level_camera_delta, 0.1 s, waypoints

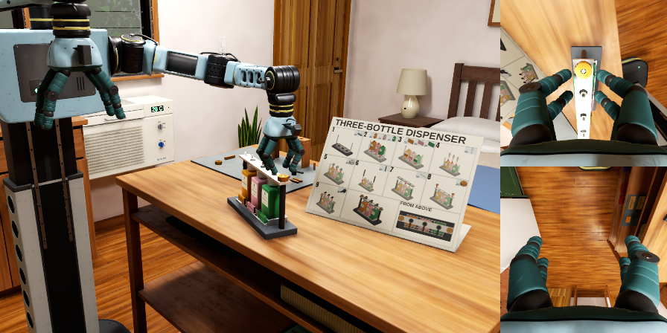R -299 165 805, 0 100 0, 74 0 67, 112, tips 19 -66 131, 19 66 131, -19 66 131, -19 -66 131. L 80 360 1125, 1 100 0, -92 1 -39, 33, tips 18 25 131, 19 -24 131, -19 -25 131, -19 24 131. Base. Camera 548, 0 31 95, 100 -1 0

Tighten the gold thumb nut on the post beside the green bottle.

R500500501500500500500 L493500495499447501500t500501500i500500500m500500500r500499500 B500500500
